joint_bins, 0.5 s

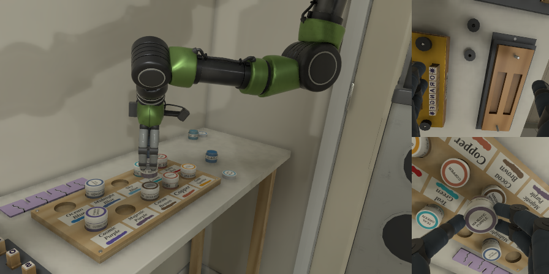R joints -50 2 92 -40 -99 -85, 382 34 99, 0 1 -100, -65 76 1, 33, tips 0 -26 144, 12 24 146, -12 24 147. L joints 47 42 34 -28 -111 -47, 409 640 118, -7 -8 -99, -100 -5 7, 126, tips 0 75 145, 12 -74 147, -12 -74 147. Torso joints 788. Base. Camera -63 523 378, 49 -81 -31, -84 -54 8

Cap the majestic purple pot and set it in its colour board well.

106 157 74 133 134 162 36 128 128 128 128 128 128 128 128 128 128 127 131 128 127 128 255 128 128 128 128 128 128 128 128 128 128 128 128 128
